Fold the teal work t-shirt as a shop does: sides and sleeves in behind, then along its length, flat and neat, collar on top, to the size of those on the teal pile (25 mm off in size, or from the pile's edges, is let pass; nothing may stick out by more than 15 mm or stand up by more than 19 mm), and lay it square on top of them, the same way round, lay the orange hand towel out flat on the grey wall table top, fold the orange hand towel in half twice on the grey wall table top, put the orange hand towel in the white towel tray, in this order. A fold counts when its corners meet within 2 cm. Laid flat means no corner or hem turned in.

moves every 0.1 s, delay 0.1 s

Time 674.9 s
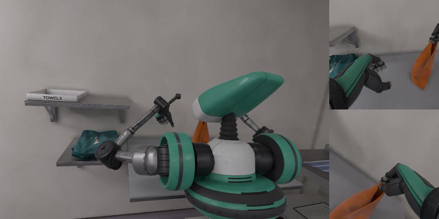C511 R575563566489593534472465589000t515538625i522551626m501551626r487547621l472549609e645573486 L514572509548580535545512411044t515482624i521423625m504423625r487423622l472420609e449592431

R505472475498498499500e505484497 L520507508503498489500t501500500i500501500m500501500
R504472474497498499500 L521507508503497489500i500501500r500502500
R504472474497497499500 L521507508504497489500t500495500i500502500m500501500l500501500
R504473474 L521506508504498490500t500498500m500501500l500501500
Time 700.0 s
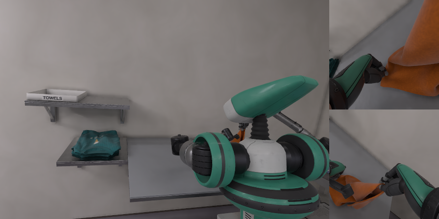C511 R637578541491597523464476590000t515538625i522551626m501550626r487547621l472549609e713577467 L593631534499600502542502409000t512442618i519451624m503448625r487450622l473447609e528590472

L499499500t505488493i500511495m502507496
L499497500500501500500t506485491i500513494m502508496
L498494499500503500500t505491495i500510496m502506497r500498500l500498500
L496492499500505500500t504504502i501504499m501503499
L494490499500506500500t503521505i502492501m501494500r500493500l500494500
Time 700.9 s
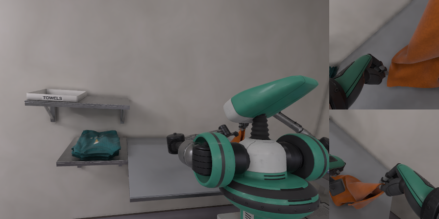C511 R637578541491597523464476590000t515538625i522551626m501550626r487547621l472549609e713577467 L590625533500600502528502404000t513444617i521451623m503447624r487443622l473441609e522588471

L497491500500513500500t502520507i500492503m501495502r500499500l500499500
L498493499500514500500t502526507i501486503m501491502r500495500l500494500
L499494499500515500500t501521507i500490503m501494502r500501500l500501500
L498494499500516500500t501526508i501485503m500490502r500495500l500495500
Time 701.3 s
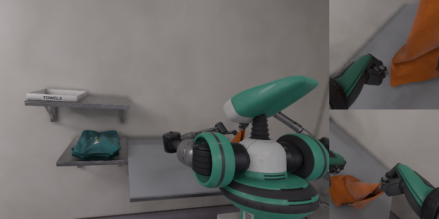C511 R637578541491597523464476590000t515538625i522551626m501550626r487547621l472549609e713577467 L589621533500600502510502401000t514445616i521451622m504446623r487438622l473436609e517586469

L499494499500517500500t501522508i501489504m500494502r500501500l500501500
L498495499500518500500t501527508i501483504m500490502r500495500l500495500
L499495499501519500500t501522508i500488504m500494503r500501500l500502500
L499495500501519500500t501528508i500483504m500489503r500496500l500496500
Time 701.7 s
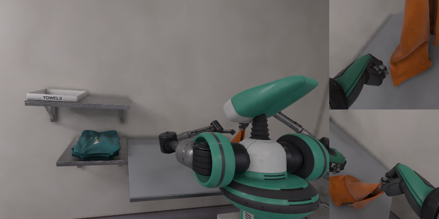C511 R637578541491597523464476590000t515538625i522551626m501550626r487547621l472549609e713577467 L589619533500600502485502401000t514446616i522450621m503444622r487436622l473434609e512586467

L499496499500519500500t501523508i500488504m500494503r500502500l500502500e489498495
L499497499500519500500t502528508i500483504m500489502r500496500l500496500e490498495
L499497499500520499500t502523509i501487505m500494503r500502500l500502500
L499497499500520499500t502528509i500482505m500489503r500496500l500496500
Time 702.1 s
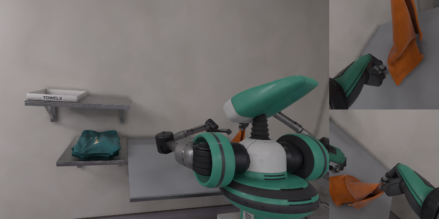C511 R637578541491597523464476590000t515538625i522551626m501550626r487547621l472549609e713577467 L589618533500600502459502409000t513447616i521450621m503442622r487435622l473433609e508585465

L499498499500519500500t502514504i499493502m501498501r500502500l500502500
L500499500500518500500t500509500i499494499m501494500r500495500l500495500
L501500499500519500500t500501500i500501500m501500500r500501500l500501500
L501500499500519500500t500505500i500495500m500495500r500495500l500495500
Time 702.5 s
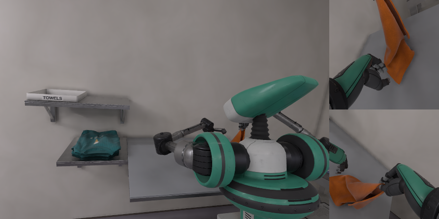C511 R637578541491597523464476590000t515538625i522551626m501550626r487547621l472549609e713577467 L589617532501600502436502423024t515473624i521434625m504434625r487433622l473431609e506586464

L501500499500518500500t500502500i500498500m500498500r500499500l500498500
L501500499500518500500t500507500i500493500m500493500r500493500l500493500
L501499499500519500500t500501500i500499500m500499500r500499500l500499500
L502500499500519500500t500506500i500495500m500495500r500494500l500494500
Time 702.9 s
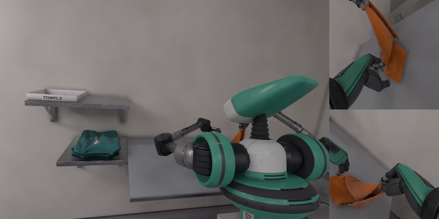C511 R637578541491597523464476590000t515538625i522551626m501550626r487547621l472549609e713577467 L589617532502600501418502442033t515477624i521429625m504429625r487429622l473426610e507587464

L502500499500519500500t500501500i500499500m500499500r500499500l500499500
L503500499500519500500t500507500i500493500m500493500r500493500l500493500
L503500499500519500500t500501500i500499500m500499500r500499499l500499500
L504500498500519500500t500506500i500494500m500494500r501494499l500494500e512497506
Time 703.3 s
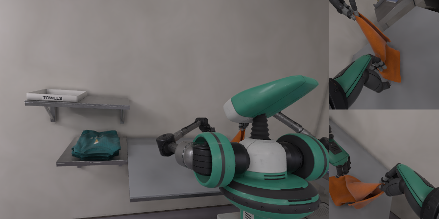C511 R637578541491597523464476590000t515538625i522551626m501550626r487547621l472549609e713577467 L590617532502600501406502466042t515481624i521425626m504425625r487424622l473422610e510589466

L503500498500518500500t500501500i500499500m500499500r501499500l500500499
L503500499500518501500t500506500i500494500m500494500r500494500l500494500
L504501499500518501500t500501500i500499500m500499500r500499500l500496500
L504500499500516500500t500506500i500494500m500494500r500494500l500494500
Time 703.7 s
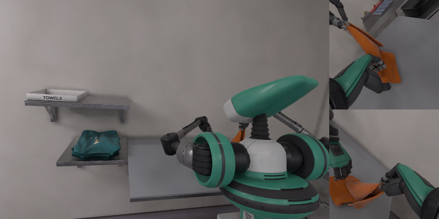C511 R637578541491597523464476590000t515538625i522551626m501550626r487547621l472549609e713577467 L591617531502600500400502491050t515485624i521421626m504420625r488420622l472417609e516588468

L503500499500514500500t500510500i500490500m500490500r500490500l501495500
L502500499500510500500t500510500l501495499
L501500499500506501500
Ll499497499
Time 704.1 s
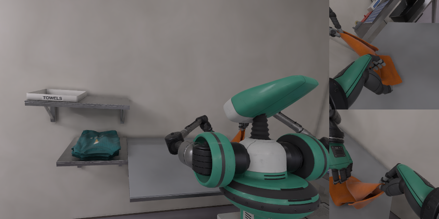C511 R637578541491597523464476590000t515538625i522551626m501550626r487547621l472549609e713577467 L593618531502600500400502509069t515495624i521411626m504411625r488410622l473411609e521587471

L500500500500501500500l499497499
hold
Ll500499500
hold
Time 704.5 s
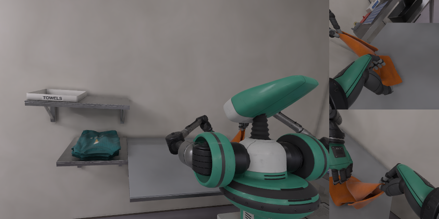C511 R637578541491597523464476590000t515538625i522551626m501550626r487547621l472549609e713577467 L593618531502600500401502511071t515496624i521410626m504410625r487410622l472408608e522587471

hold
L504502498
L508506497
L513513497500501501500
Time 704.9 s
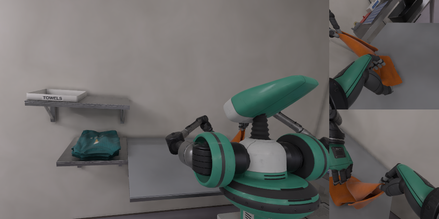C511 R637578541491597523464476590000t515538625i522551626m501550626r487547621l472549609e713577467 L594618531502600500401502511071t515496624i521410626m504410625r487410622l472408608e522587471

L515518497
L514522497
L510523498
L506520498
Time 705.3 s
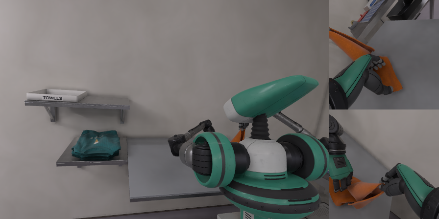C511 R637578541491597523464476590000t515538625i522551626m501550626r487547621l472549609e713577467 L599626530501600500401501511071t515496624i521410626m504410625r487410622l472408608e526590471

L502514499
L501508499
hold
hold
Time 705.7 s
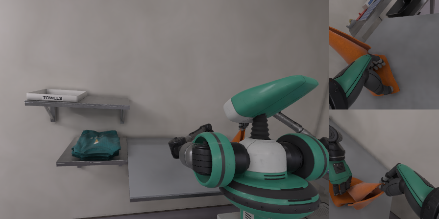C511 R637578541491597523464476590000t515538625i522551626m501550626r487547621l472549609e713577467 L600631530501600500401501511071t515496624i521410626m504410625r487410622l472408608e527593471

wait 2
L500500500
L500502500
L500503500
L500504500
L500504500
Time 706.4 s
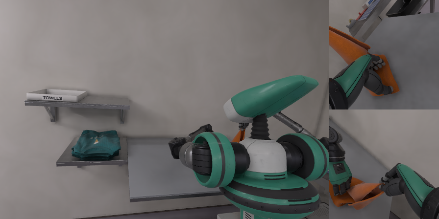C511 R637578541491597523464476590000t515538625i522551626m501550626r487547621l472549609e713577467 L600632530501600500401501511071t515496624i521410626m504410625r488410621l472408608e527593471

L500504500
L500504500
hold
hold
Lt501500500
L499504500i500499500
hold
Lm499499500r500499500
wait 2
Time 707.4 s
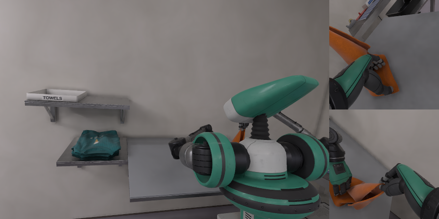C511 R637578541491597523464475590000t515538625i522551626m501550626r487547621l472549609e713577467 L600632530501600500401501511072t515497624i521410625m503410625r488409621l472408608e527594471

Li499499499
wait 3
Lt500497500i500503500m501503500r500503500l500503501
Lt500493500i500505501m501502500r500507500l500507501
Lt501488500i500508501m500503500r500507500
Lt501484500i500509501m500504500r500506500l500505500
Lt501484500i500510500m500505500r500504500l500503500
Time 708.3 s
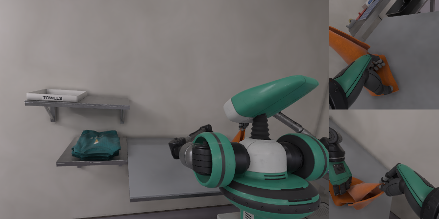C511 R637578541491597523464475590000t515538625i522551626m501550626r487547621l472549609e713577467 L600632530501600500401501511066t515493624i520413625m504411625r488414621l473414609e527594471

Lt501485499i500510500m500506500r500505500l500504500
Li500509499m500507500r500507500l500506500
Li501507499m500507500r500508500l500507500
Lt500499500r500507500l500506500
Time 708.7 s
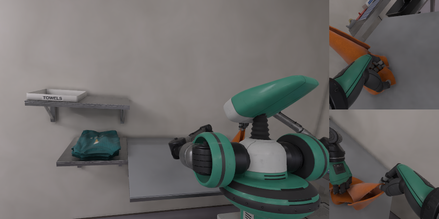C511 R637578541491597523464475590000t515538625i522551626m501550626r487547621l472549609e713577467 L600632530501600500401501511041t516477624i520423625m504418625r488420622l473418609e527594471

Lt500503500i500501500r500503500l500503500
Lt499507501i500497501m500500501r500498500l500498500
Lt499509501i500496501r500496500l500496500
Lt499509501i500495500m500499500r500496500l500496500
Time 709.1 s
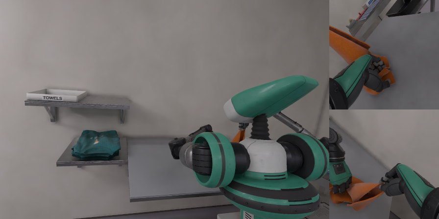C511 R637578541491597523464475590000t515538625i522551626m501550626r487547621l472549609e713577467 L600633530501600500401501511037t516476623i521426625m504423625r488425622l473423609e527594471

Lt500508501i500496500m500499500r500497500l500497500
Lt500507501i500496500m500499500
Lt500507500r500498500
Lt501500500i500502500m500503500r500502500l500503500
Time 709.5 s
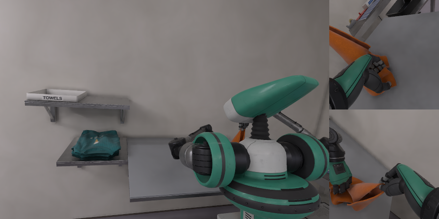C511 R637578541491597523464475590000t515538625i522551626m501550626r487547621l472549609e713577467 L600632530501600500401501511046t514483624i521422625m504422625r488421621l473418609e527594471

Lt501493499i500503500m500501500r500506500l500506500
Lt502484498i500507499m500503499l500506500
Lt502477496i500511499m500505499
Lt502476494i500513498m500507499r500503500l500503500
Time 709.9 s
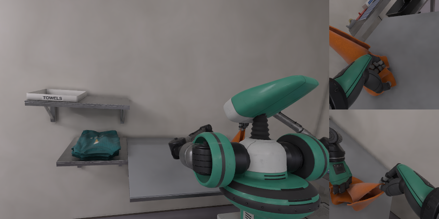C511 R637578541491597523464475590000t515538625i522551626m501550626r487547621l472549609e713577467 L600632530501600500401501511041t515479624i521424625m504423625r488425622l473423609e527594471

L499504499t502481494i500512498m500508499r500504500l500504500
Lt501489497i500509498m500507499r500506500l500506500
Lt500497500i500506499m500506499r500506500l500507500
L499504500t499502502i500503500m500503500r500506500l500506500
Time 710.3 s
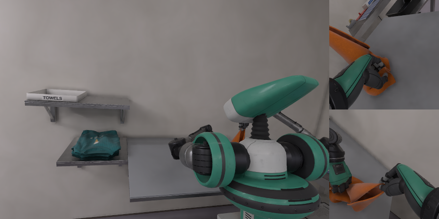C511 R637578541491597523464475590000t515538625i522551626m501550626r487547621l472549609e713577467 L601633530501600500401501511007t517456618i521436623m504432623r488430621l473427609e527594470

Lt499506503i500501501m500501501l500505500
Lt499507503i500500501r500504500
Lt499507503i500499501l500503500
Lt499506502i500498501r500503500
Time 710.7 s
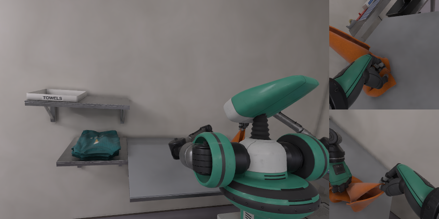C511 R637578541491597523464475590000t515538625i522551626m501550626r487547621l472549609e713577467 L601633530502600500401502512009t516460621i521437624m504435624r488435622l473434609e527594470

Lt499506502m500499501r500501500l500501500
Lt499507502i500499501m500501501l500499500
Lt500503501i500498501m500498501r500501500l500501500
Lt501495499i500502500m500501500r500502500
Lt501488496i500505498m500502499
Lt502484495i500507498m500504499
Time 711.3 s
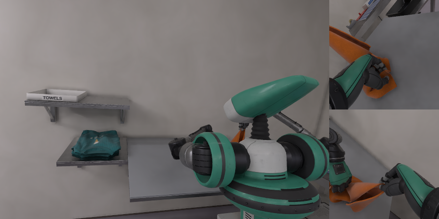C511 R637578541491597523464475590000t515538625i522551626m501550626r487547621l472549609e713577467 L601633530501600500401501511014t515465623i521437624m504435624r488437622l473435609e527594470

L499504500t502479491i500511496m500506498l500501500
Lt502480491i499511497r500502500
Lt502479490i499513496m500505498l500502500
Lm500505499r500502500
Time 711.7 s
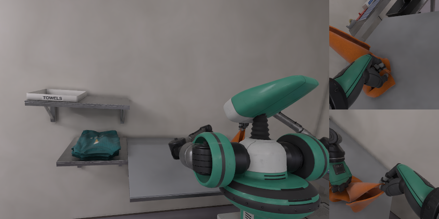C511 R637578541491597523464475590000t515538625i522551626m501550626r487547621l472549609e713577467 L601633530501600500401501511003t516457621i521439624m504439623r488438622l473436609e527594470

L499504500t503478489i500514495r500502500l500502500
Li500515495m501506499r500502500l500502500
Lr500503500l500502500
Lt503477488l500502500
Li499516495m500506498l500502500
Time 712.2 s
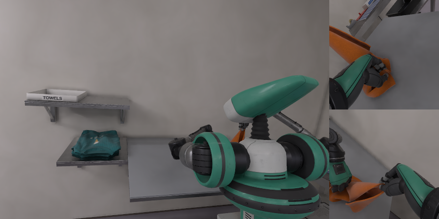C511 R637578541491597523464475590000t515538625i522551626m501550626r487547621l472549609e713577467 L601633530502600500401501511002t517457621i521439624m504440624r488441622l473439609e527594470

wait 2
Lt502476488i498516494m500506498r500502500l500501500
hold
Lt502475487i499517494l500501500
L499505500
Ll500501500
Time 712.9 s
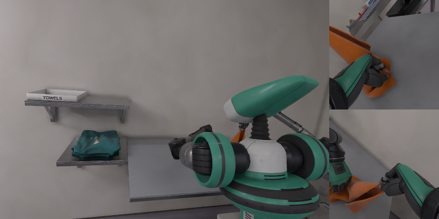C511 R637578541491597523464475590000t515538625i522551626m501550626r487547621l472549609e713577467 L601633530502600500401502511002t516457622i521440625m504441624r487443622l473441609e527594470

Lt503475487m500506497
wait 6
L498503499
L497500499
R500498500 L496495499499499500500
R500497500 L495488500499498500500t503475487r500501499l500501500
R500496500 L493481500500497499500i498518493m501506498
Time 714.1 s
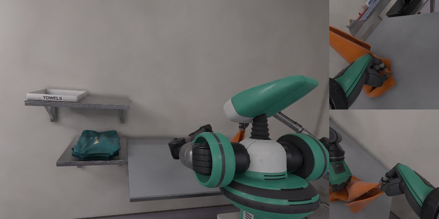C511 R637578541491597523464476590000t515538625i522551626m501550626r487547621l472549609e713577467 L600632530501600500401501511001t516457622i522440625m504442624r488444622l473442609e526594470

R500496499 L491475499500497499500t503475487
R499495499 L489473498500497498500
R498494499 L487472498501497498500m500507497
R498493499500501500500 L485472498502497498500r500501500
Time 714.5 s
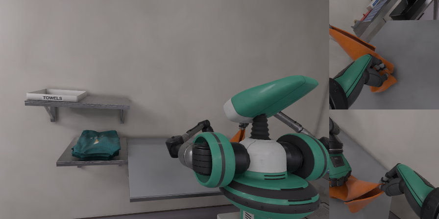C511 R637576541491597523464476590000t515538625i522551626m501550626r487547621l472549609e712577468 L597623529503600500400503507001t516457622i522440625m504441624r488444621l473443609e522591470

R498493499 L483471499502497498500
R497492499 L482471498502497497500
R497492499501501500500 L482472498503497497500e480491495
R497492499 L481473498503496497500
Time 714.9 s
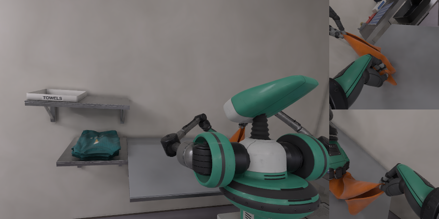C511 R636573541491597523465475590000t515538625i522551626m501550626r487547621l472549609e711577470 L590611529506600503400506503001t516456622i522439625m504441624r487445621l473443609e516589468

R496492498500501500500 L480473497503496498500
R495490498500501500500 L480472497503497498500
R496490498 L481473496503497498500
R496491498501501500500 L481474496502497498500
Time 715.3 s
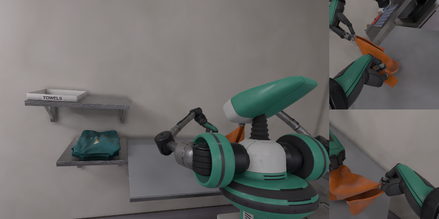C511 R634570540491597524467475591000t515538625i522551626m501550626r487547621l472549609e709577472 L583600528510599508400510498001t515456622i522439625m504441624r487445621l473443609e508586465

R495491498 L481474496502497498500
R494490497500502500500 L480474496502497498500
R494490497500502500500 L480475495502497498500
R493489497 L480476495502497499500
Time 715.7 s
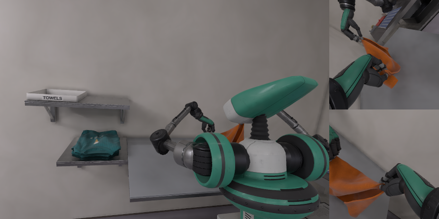C511 R632566539491597524468474591000t515538625i522551626m501551626r487547621l472549609e706576475 L575590526512598512401513494001t515456622i522439625m504441624r487445621l473443609e502583462

R493488498501501500500 L480476495503497499500e487489491
R492488497500502500500 L479475496503497499500t504475487
R491488497500502500500 L479476495502497498500
R491489496500502500500 L479477495502497498500
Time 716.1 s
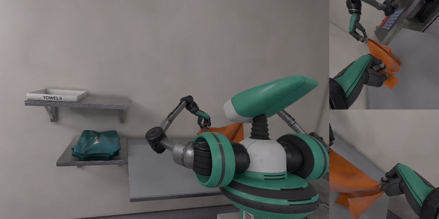C511 R630562538492596525470473592000t515538625i522551626m501551626r487547621l472549609e703574479 L567580524513598517402515491001t515456622i522439625m504441624r487445621l473443609e497579459

R491488497501502500500 L478476496502497499500
R490488496 L479476495502497499500
R489488496501502500500 L479476495502496499500
R488488496 L479476494503496499500
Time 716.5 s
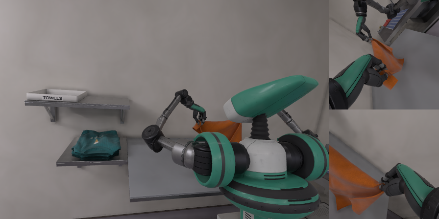C511 R626557537492596526473473592000t515538625i522551626m501551626r487547621l472549609e699572483 L558570522515597520402517487001t515456622i522439625m504441624r487445621l473443609e493576455

R488488495501502500500 L479476495503497499500
R487488494 L480477494502497498500
R485488494501502500500 L480477493502496498500
R483488494 L480477491502496499500
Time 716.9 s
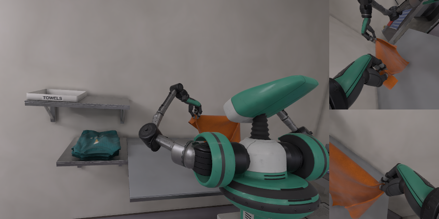C511 R621552535493596527475472593000t515538625i522551626m501551626r487547621l472549609e694569487 L550561520515596525404520483001t515456622i522439625m504441624r487444622l473443609e490574452

R483488494501502500500 L480478491502497499500e491490490
R485490494501502500500e488487506 L483481492502497499500
R488492495e492487503 L487484494502497499500
R491494496500501500500e497488500 L492489496
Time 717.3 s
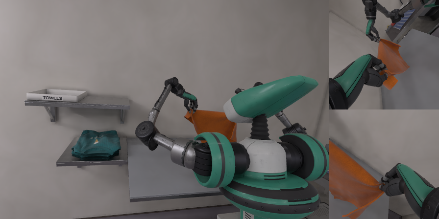C511 R614548533493596528478471593000t515538625i522551626m501551626r487547621l472549609e687565490 L543552517516595528405522479001t515456622i522439625m504441624r487444622l473443609e487570448

R495496498500501500500e499491499 L495493497
R498498499 L497497498
hold
L500500500
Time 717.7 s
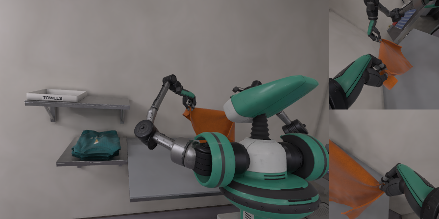C511 R612546532494596529479470593000t515538625i522551626m501551626r487547621l472549609e686561490 L540549515516594530405523478001t515456622i522439625m504441624r487444622l473443609e486569447

hold
hold
hold
hold
